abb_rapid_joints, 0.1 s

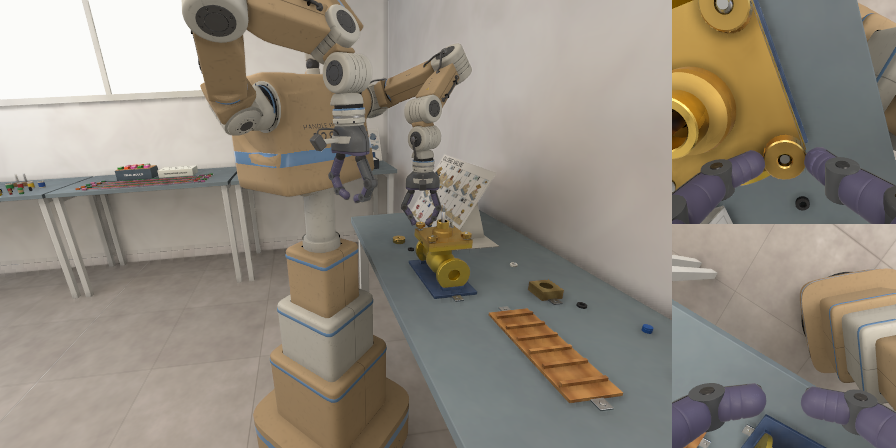R joints 132 35 -116 123 -71 27 8, 326 -249 316, 0 0 -100, -97 23 0, 18, tips 0 -18 131, 0 17 131. L joints 110 3 -123 112 -54 7 -136, 310 101 167, 0 0 -100, -88 -47 0, 24, tips 0 21 146, 0 -19 146. Torso joints 638. Base. Camera 724 -770 504, -61 72 -34, 77 63 -5
T_ROB_R: MoveAbsJ [131.7,35.2,-116.0,123.5,-71.1,27.2,8.4], vmax, fine, tool0;
T_ROB_R: g_MoveTo 18.3;
T_ROB_R: Set_thumb [0.0,-17.9,130.6];
T_ROB_R: Set_index [0.0,17.0,130.7];
T_ROB_L: MoveAbsJ [110.1,2.8,-122.7,112.4,-53.6,7.3,-135.6], vmax, fine, tool0;
T_ROB_L: g_MoveTo 23.6;
T_ROB_L: Set_thumb [0.0,20.8,146.2];
T_ROB_L: Set_index [0.0,-19.4,146.1];
Set_torso [637.5];
Set_base [0.0,0.0,0.0];

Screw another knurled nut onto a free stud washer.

T_ROB_R: Set_thumb [0.0,-18.6,130.6];
T_ROB_R: Set_index [0.0,17.1,130.6];
T_ROB_L: MoveAbsJ [109.9,4.0,-120.2,112.7,-56.3,7.8,-119.5], vmax, fine, tool0;
T_ROB_L: g_MoveTo 30.2;
T_ROB_L: Set_thumb [0.0,24.0,146.1];
T_ROB_L: Set_index [0.0,-22.8,146.0];
